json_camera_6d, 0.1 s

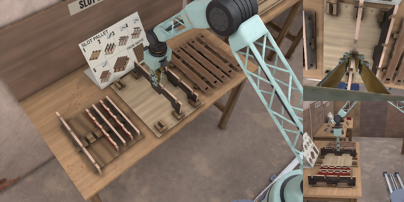R 30 -109 1572, 0 57 82, 77 -53 36, 11. Base. Camera 2171, 1 -56 -83
{"arm": {"position": [0.030, -0.109, 1.572], "rotation": [-0.640, -0.635, 0.433, 0.768, -0.527, 0.364], "gripper": 0.011}, "base": [0.000, 0.000, 0.000]}

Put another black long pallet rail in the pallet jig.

{"arm": {"position": [0.029, -0.106, 1.577], "rotation": [-0.640, -0.634, 0.434, 0.768, -0.526, 0.365], "gripper": 0.000}, "base": [0.000, 0.000, 0.000]}
